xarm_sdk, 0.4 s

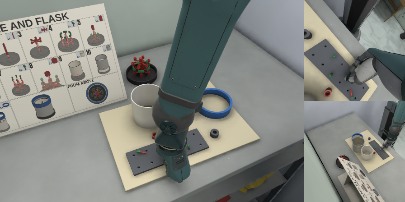R 397 257 16, 60 0 -80, -80 1 -60, 6, tips 19 20 125, 20 41 114, 6 40 64. Base. Camera 131 447 573, 61 -34 -72, -50 -87 -1
arm.set_servo_cartesian([396.7, 257.0, 15.9, -142.9, 0.0, -90.4])
arm.set_gripper_position(56)
arm.move_thumb(19.4, 19.5, 125.3)
arm.move_index(20.1, 41.2, 114.1)
arm.move_middle(5.5, 40.5, 64.2)
base.move(0.0, 0.0, 0.0)

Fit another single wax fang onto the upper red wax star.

arm.set_gripper_position(15)
arm.move_thumb(20.5, 24.8, 125.3)
arm.move_index(20.1, 41.5, 114.3)
arm.move_middle(5.5, 40.5, 64.3)
base.move(0.2, 0.0, 0.0)
